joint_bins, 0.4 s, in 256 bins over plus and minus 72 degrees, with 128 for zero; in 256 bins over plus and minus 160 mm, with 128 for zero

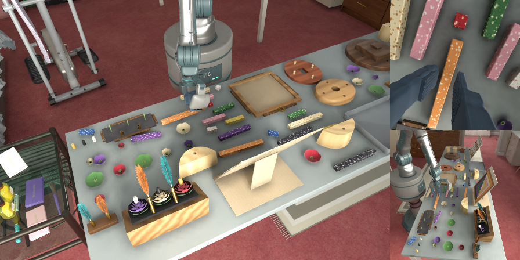R joints 21 30 130 -1 19 60, 421 -156 45, 0 0 -100, 98 17 0, 27. Torso joints 161. Base. Camera 1297 -355 860, -67 15 -73, 27 96 -5

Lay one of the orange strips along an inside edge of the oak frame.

128 135 128 128 121 128 35 128 128 128 128
